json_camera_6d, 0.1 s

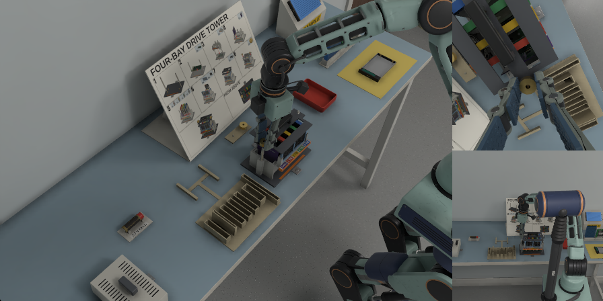R 103 -30 1422, -5 65 76, 56 65 -52, 23. Base. Camera 1212, 4 -64 -76
{"arm": {"position": [0.103, -0.030, 1.422], "rotation": [0.829, -0.401, 0.390, 0.557, 0.649, -0.518], "gripper": 0.023}, "base": [0.000, 0.000, 0.000]}

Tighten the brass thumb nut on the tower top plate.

{"arm": {"position": [0.101, -0.030, 1.422], "rotation": [0.879, -0.335, 0.338, 0.474, 0.685, -0.553], "gripper": 0.014}, "base": [0.000, 0.000, 0.000]}
